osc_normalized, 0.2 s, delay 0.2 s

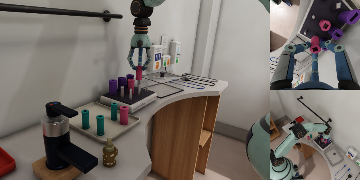R 567 -5 160, 0 -1 -100, 98 18 -1, 27, tips 0 -21 146, 19 11 146, -18 10 146. Base. Camera -18 639 350, 65 -69 -33, -72 -70 4

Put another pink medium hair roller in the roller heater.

[0.001, 0.000, -0.099, 0.000, 0.000, 0.000, 0.83, 0.000, 0.000, 0.000, 0.000, 0.000, 0.000, 0.000, 0.000, 0.000, 0.000, 0.000, 0.000]
